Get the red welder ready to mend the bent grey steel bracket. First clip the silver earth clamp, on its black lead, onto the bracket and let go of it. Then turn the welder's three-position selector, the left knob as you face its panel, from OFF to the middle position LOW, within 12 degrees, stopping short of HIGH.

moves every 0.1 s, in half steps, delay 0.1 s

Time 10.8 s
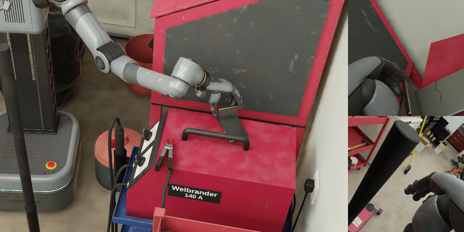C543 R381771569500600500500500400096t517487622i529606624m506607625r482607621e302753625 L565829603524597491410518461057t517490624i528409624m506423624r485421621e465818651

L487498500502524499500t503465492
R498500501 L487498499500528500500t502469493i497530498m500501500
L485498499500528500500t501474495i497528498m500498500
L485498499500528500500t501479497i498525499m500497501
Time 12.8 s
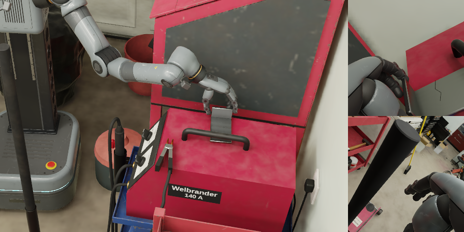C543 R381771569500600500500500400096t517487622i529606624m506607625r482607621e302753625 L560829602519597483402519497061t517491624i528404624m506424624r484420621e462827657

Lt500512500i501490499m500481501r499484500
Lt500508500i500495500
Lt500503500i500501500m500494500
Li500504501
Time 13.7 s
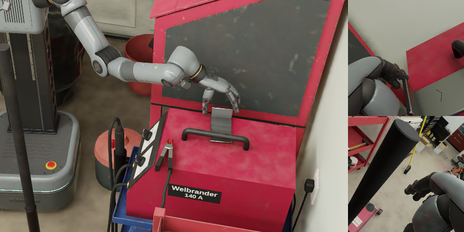C543 R381771569500600500500500400096t517487622i529606624m506607625r482607621e302753625 L561828603519597483402519497085t517504624i528401625m506403625r483403621e462827657

hold
L500500500
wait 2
L500492500
L498482501
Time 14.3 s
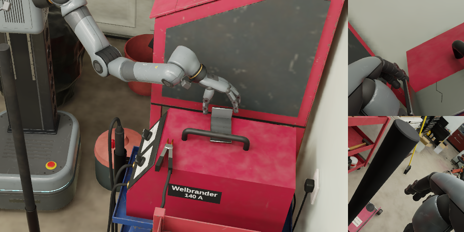C543 R381771569500600500500500400096t517487622i529606624m506607625r482607621e302753625 L561828603519597484402519497084t517504624i528404625m506403625r483403621e462827657

L494470500
L486458497501504502500
L473452484503510503500
L457452471506514504500
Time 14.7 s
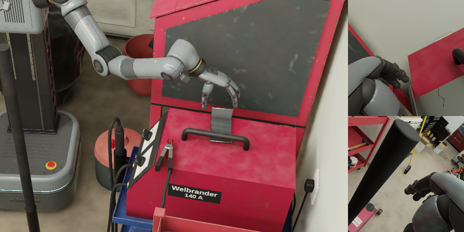C543 R381771569500600500500500400096t517487622i529606624m506607625r482607621e302753625 L559821602518597483402518499084t517504624i528404625m506403625r483403621e463825655

L441460456509520507500
L430470445512524510500
L424476439515522512500
L419480438515518512500t500498500i500502500m500503500r500502500
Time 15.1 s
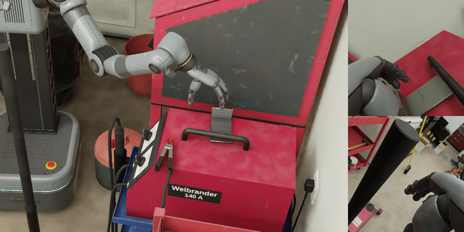C543 R381771569500600500500500400096t517487622i529606624m506607625r482607621e302753625 L543812590509599490402511517084t517504624i528404625m506403625r483403621e460819647

L415484438516514509500t500496500i500504500m500505500r500505500
L413486439518510504500t500496500i500504500
L413492439520506497500t500496500i500504500m500505500r500505500
L416498440518504491500t500496500i500504500m500505500r500505500
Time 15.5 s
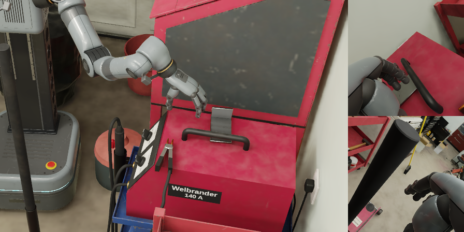C543 R381771569500600500500500400096t517487622i529606624m506607625r482607621e302753625 L524810577506600504404505526075t517499624i528408625m506408625r483408621e454815640

L425504447513502489500t500496500i500504500
L436506454508502488500t500497500
L453508466504502492500t500493500i500504500m500502500
L471506481500500496500t500499500i500501500m500500499
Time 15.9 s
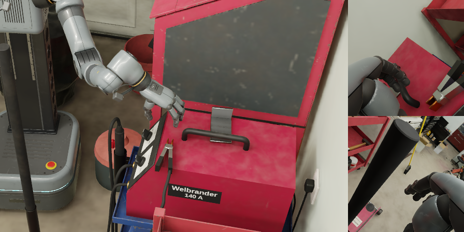C543 R381771569500600500500500400096t517487622i529606624m506607625r482607621e302753625 L510811567514598511405511528066t517495624i527412625m506412625r484412621e447815636

L488504492t500496500i500503500m500502500
L497502497t500502500i500499500m500499500
L500500500500500500500
hold
hold
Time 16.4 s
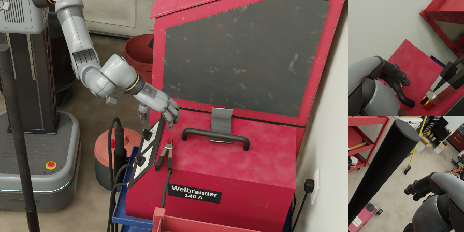C543 R381771569500600500500500400096t517487622i529606624m506607625r482607621e302753625 L509811566515598511405512528066t517494624i527413625m506412624r484412621e446815636

hold
L504504492
L506508483
L508514469
L512520457
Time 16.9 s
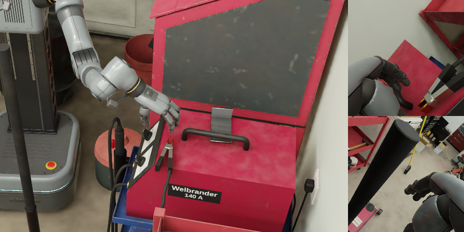C543 R381771569500600500500500400096t517487622i529606624m506607625r482607621e302753625 L510812563515598511405512528066t517494624i527413625m506412624r484412621e446814635

L517528447501500497500
L519532442
L516538447
L513544455
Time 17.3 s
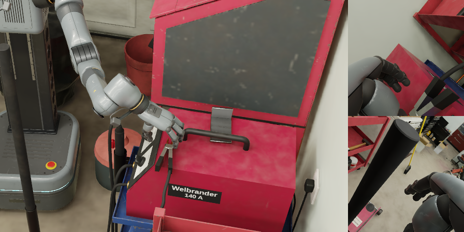C543 R381771569500600500500500400096t517487622i529606624m506607625r482607621e302753625 L513819552516598512405512528066t517494624i527413625m506412624r484412621e447805631

L509548467499500498500
L507546478
L504538488
L502528495
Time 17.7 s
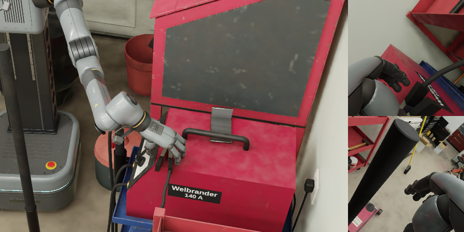C543 R381771569500600500500500400096t517487622i529606624m506607625r482607621e302753625 L515830545517598512405513528066t517494624i527413625m506412624r484412621e446795628

L502518499
L500512500
hold
hold
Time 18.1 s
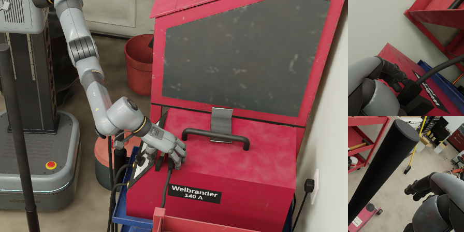C543 R381771569500600500500500400096t517487622i529606624m506607625r482607621e302753625 L515833545517598512405513528066t517494624i527413625m506412624r484412621e446796628

Lt500499500i500502500m500503500r500503500
Lt500497500i500504500m500505500r500505500
Li500504500m500505500
Lt500496500i500505500m500505500r500505500
Li500505500m500505500r500505500
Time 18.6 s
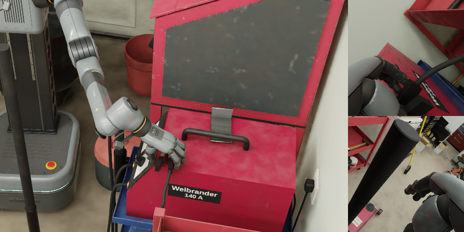C543 R381771569500600500500500400096t517487622i529606624m506607625r482607621e302753625 L515832545517598512405513528060t517492624i527416625m506416624r484416621e446796628

Lt500497500i500505500m500505500r500505500
Lt500497500i500505500m500505500r500505500
Lt500496500i500505500m500505500r500505500
Lt499496500i500505500m500505500r500505500
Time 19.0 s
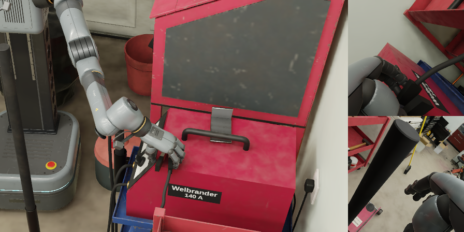C543 R381771569500600500500500400096t517487622i529606624m506607625r482607621e302753625 L515832545517598512405513528050t517488624i526422625m506423625r485423621e446796628

Lt499496500i500499500m500505500r500505500
Lt500495500i500498500m500505500r500505500
Lt500500499m500505500r500505500
Lt500501500m500505500r500505500
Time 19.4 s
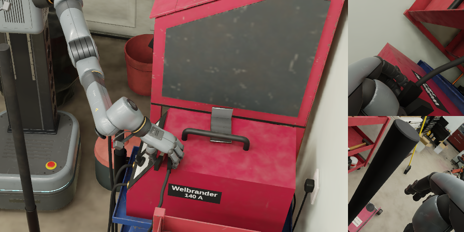C543 R381771569500600500500500400096t517487622i529606624m506607625r482607621e302753625 L515832545517598512405513528043t517485624i526423625m506428625r485428621e446796628

Lt501492499i500505499m500501499r500502500
Lt502476496i499513498m500504498
Lt503463490i498519496m500507497
Lt503464489i498519496m500510497
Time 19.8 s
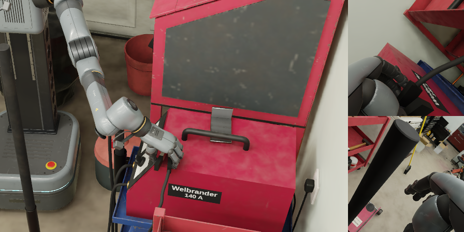C543 R381771569500600500500500400096t517487622i529606624m506607625r482607621e302753625 L515833545517598512405513528039t517483624i526425624m506429624r486432621e446796628

Lt504464489i498521495m500513496r500502500
Li498522495m500514496r500506498
hold
Lt506464488r500506498
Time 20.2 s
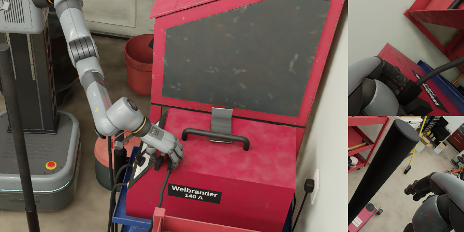C543 R381771569500600500500500400096t517487622i529606624m506607625r482607621e302753625 L515833545517598512405513528037t515481624i526426625m506429625r486432621e446796628

hold
hold
L498494501
L496488501
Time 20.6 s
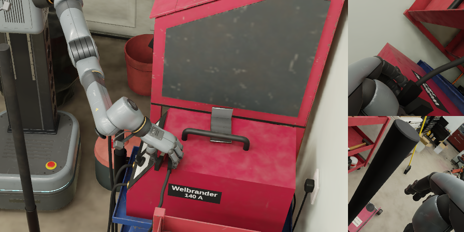C543 R381771569500600500500500400096t517487622i529606624m506607625r482607621e302753625 L515832545517598512405513528037t516481624i526426625m506430625r486433621e446796628

L493472505
L488456509497500497500
L477446519495500493500m500512496r500503500
R499498503 L464440528492498490500
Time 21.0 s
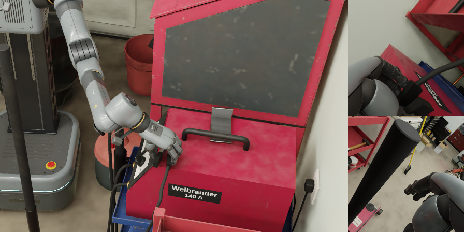C543 R381771569500600500500500400096t517487622i529606624m506607625r482607621e302753625 L514828546517598511405514528037t517481624i526426625m506430625r486434620e446799629

L451438540487498483500
L440442550484498480500r500504499
L433446555481498477500
L434448557480496475500
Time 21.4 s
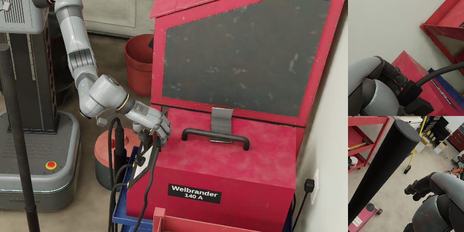C543 R381771569500600500500500400096t517487622i529606624m506607625r482607621e302753625 L504816554528596503407527525037t516482624i526426625m506430625r486433621e443816635

L437454555479496478500
L442460550479494478500
L447466547476492477500
L450470544475492477500
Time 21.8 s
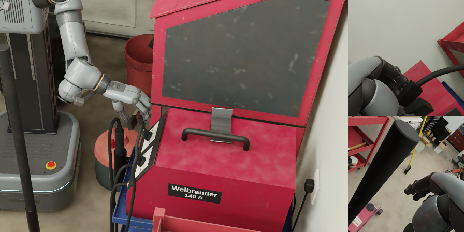C543 R381771569500600500500500400096t517487622i529606624m506607625r482607621e302753625 L492806565544589489412545516037t516482624i526426625m506430625r486434621e439830644

L454474543475492479500
L456474542475492479500
L459476539475492479500
L464478535477492483500
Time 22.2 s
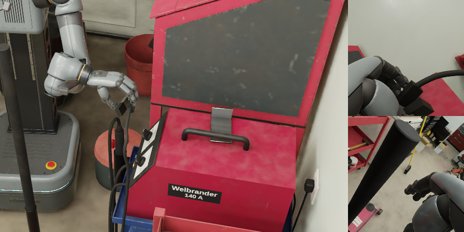C543 R381771569500600500500500400096t517487622i529606624m506607625r482607621e302753625 L482800574558578477420560502037t516482624i526427625m506430625r486434621e437838653

L471484526482494485500
L481488518488496490500
L489492511493498494500
hold
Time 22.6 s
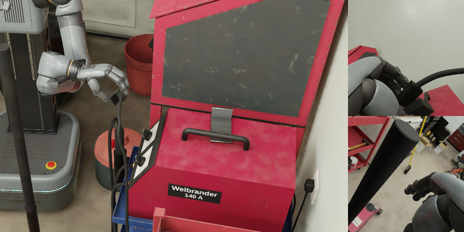C543 R381771569500600500500500400096t517487622i529606624m506607625r482607621e302753625 L477797580567568470427568490037t516482624i526427625m506430625r486434621e437841658

hold
hold
hold
L498496501497500499500
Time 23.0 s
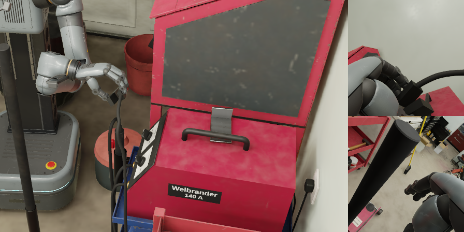C543 R381771569500600500500500400096t517487622i529606624m506607625r482607621e302753625 L476797580568567470428568490037t516482624i526427625m506430625r486434621e437841658

hold
L499496503t507462488
hold
hold
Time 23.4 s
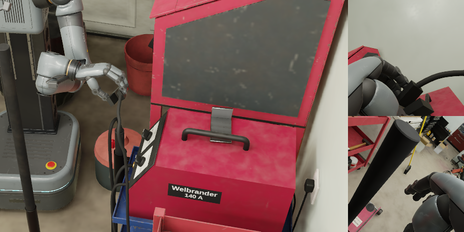C543 R381771569500600500500500400096t517487622i529606624m506607625r482607621e302753625 L476797580568567470428568489037t516482624i526427625m506431625r486434621e437841658

hold
hold
L508496504496504500500e513500506
L518494504494508500500
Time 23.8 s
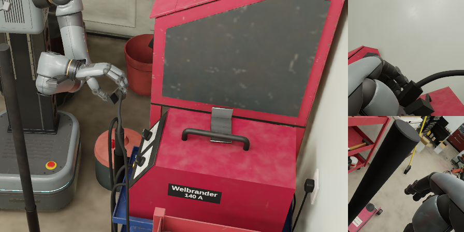C543 R381771569500600500500500400096t517487622i529606624m506607625r482607621e302753625 L477796580567567468428568489037t516482624i526427625m506431624r486434621e438841659

L536494506494516502500
L552492508493522503500
L566492510488528502500
L573492511484532502500
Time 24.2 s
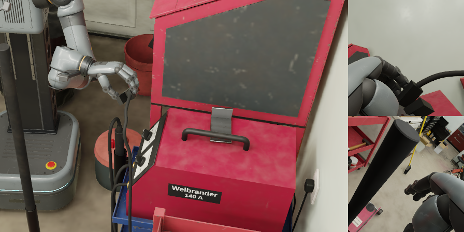C543 R381771569500600500500500400096t517487622i529606624m506607625r482607621e302753625 L486796581562567458425567496037t516482624i526427625m506431624r486434621e442843663

L577492512481532501500
L579492511478530499500
L576494510476528498500e533506560
L574496509473526497500e531504559
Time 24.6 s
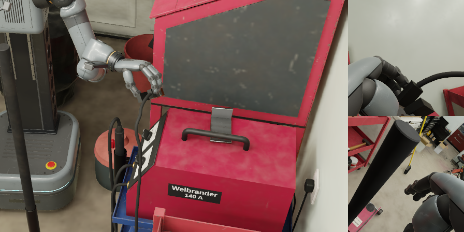C543 R381771569500600500500500400096t517487622i529606624m506607625r482607621e302753625 L502795582549560436425566505037t516482624i526427625m506431624r486434621e448846675

L569500508471520496500
L566500510468516495500
L559502510466510494500
L555502511463504492500
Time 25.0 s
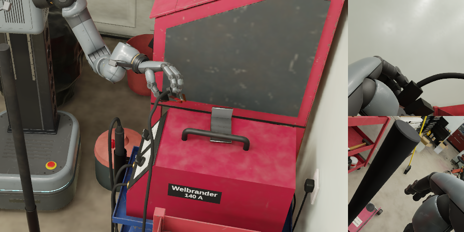C543 R381771569500600500500500400096t517487622i529606624m506607625r482607621e302753625 L519794583540540417428570500037t516482624i526427625m506431624r486434621e452847686

L550504513461500493500
L547502517461494493500
L544500520464488496500
L539502520468484499500
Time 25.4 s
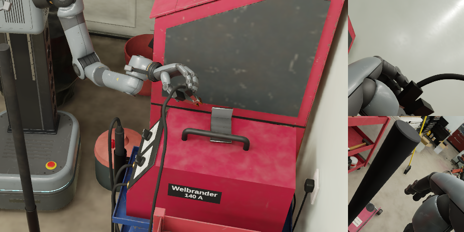C543 R381771569500600500500500400096t517487622i529606624m506607625r482607621e302753625 L530795586545516412432570478037t516482624i526427625m506431624r486434621e435849673

L535502519471482502500
L530506517476480505500
L532500522477476507500
L536498527476472509500
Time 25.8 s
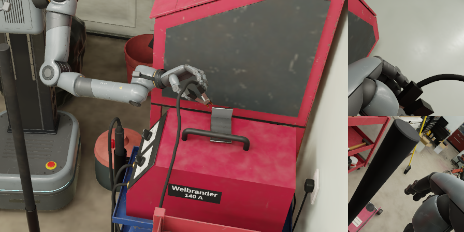C543 R381771569500600500500500400096t517487622i529606624m506607625r482607621e302753625 L538796590557502418435563457037t515482624i526427625m506431624r486434621e414830642

L536494527478470510500
L533494526481468511500t509462487r500503500e494374426
L529494521481468513500e503374439
L526494518481470513500e515380454
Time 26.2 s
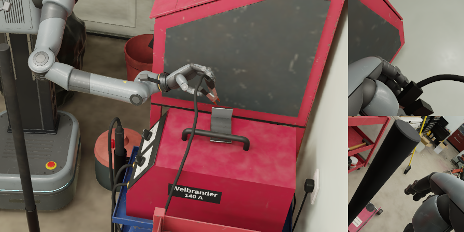C543 R381771569500600500500500400096t517487622i529606624m506607625r482607621e302753625 L545797595572497431442552437037t515482624i526427625m506431624r486433621e412812629

L525492516481470513500e524392468
L525494514481468513500
L522496513483468513500
L521496511483470513500
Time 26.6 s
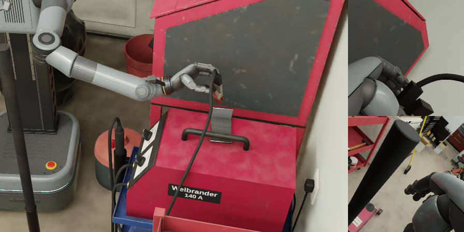C543 R381771569500600500500500400096t517487622i529606624m506607625r482607621e302753625 L551797599586498450454538420037t516482624i526427625m506431624r486433621e417789622

L520496508483470513500
L517496506483468511500
L517496504482468509500
L517498504482468509500
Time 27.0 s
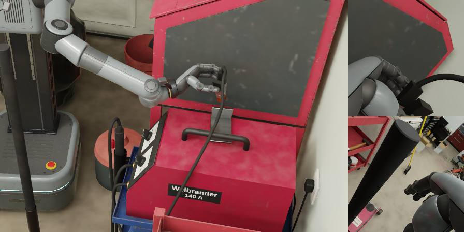C543 R381771569500600500500500400096t517487622i529606624m506607625r482607621e302753625 L556797601596501474474524406037t515482623i526427625m506430625r486433622e429774621

L516498503482468509500t510462488r500503499
L515496501481468507500
L513496501483472506500
L511498502485476506500
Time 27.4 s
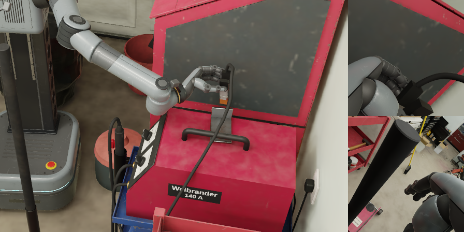C543 R381771569500600500500500400096t517487622i529606624m506607625r482607621e302753625 L559798601600506496495512401037t515482624i526427625m506430625r486433622e443773624

L510498503489482504500
L505498502492488501500
L503496503496492500500r500504499
hold
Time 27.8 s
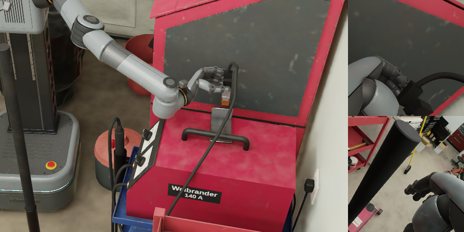C543 R381771569500600500500500400096t517487622i529606624m506607625r482607621e302753625 L561798602599509506505506400037t515482624i526427625m506430625r486433622e451775627

hold
L499496503
hold
L499498503496498500500
L496500501494498502500
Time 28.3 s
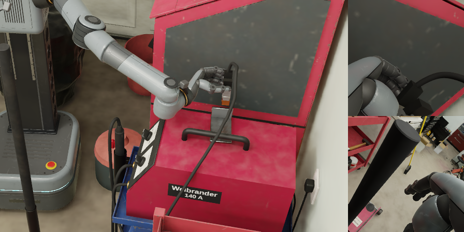C543 R381771569500600500500500400096t517487622i529606624m506607625r482607621e302753625 L561798602599509506505507400037t515482624i526427625m506430625r486433622e451775628

L496502501495498504500t511462488r500504499
L496502500493498505500
L496502501
L497502503494498502500
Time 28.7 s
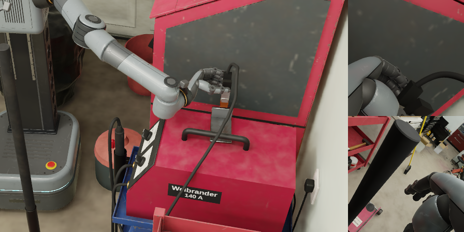C543 R381771569500600500500500400096t517487622i529606624m506607625r482607621e302753625 L560800601599512506506504400037t517482624i526427625m506430625r486433622e451774628

L499502503
Lr499502499
hold
hold
Lr500505499
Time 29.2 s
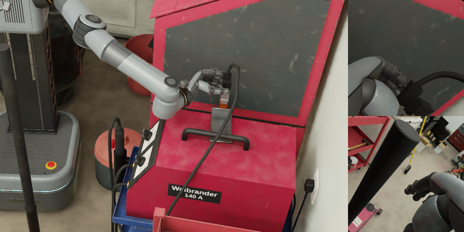C543 R381771569500600500500500400096t517487622i529606624m506607625r482607621e302753625 L560800601599513506506503400037t517482624i526427625m506430625r486433621e451774628

L498498505
L498502507
L500504506r499502499
L500506506
L500508504
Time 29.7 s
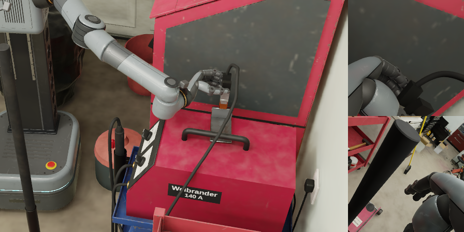C543 R381771569500600500500500400096t517487622i529606624m506607625r482607621e302753625 L560801602599513506506503400037t517482624i526427625m506431625r486433621e451775628

L499508503r500504499
L498506501
L499508503
L499508503
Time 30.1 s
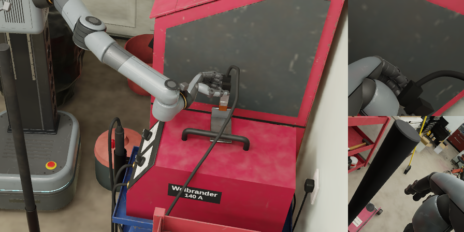C543 R381771569500600500500500400096t517487622i529606624m506607625r482607621e302753625 L560804602599513506506503400037t517482624i526427625m506431625r486434621e451776628

L499508503
L499508503
L499508503i499520494r499502499
L499508503
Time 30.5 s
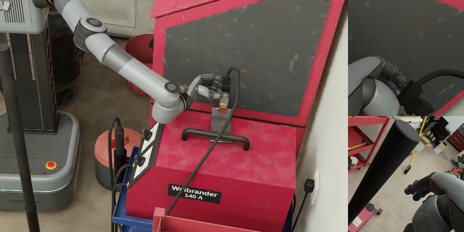C543 R381771569500600500500500400096t517487622i529606624m506607625r482607621e302753625 L560806602599513506506503400037t517482624i526427625m506431625r486434621e452778628

L499508503
L499510503t508462488r500504499
L499512503
L500498500498500501500
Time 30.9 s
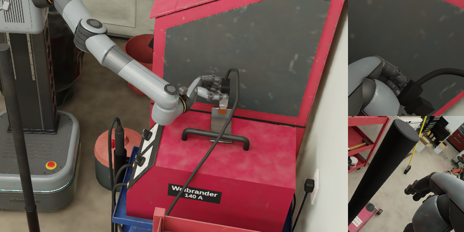C543 R380771570500600500500500400096t517487622i529606624m506607625r482607621e302753625 L560808602599512506506503400037t519482624i526426625m506431625r486434621e452779628

L502496499
Lt506463488r499502499
L499498503497498499500
Lr500504499
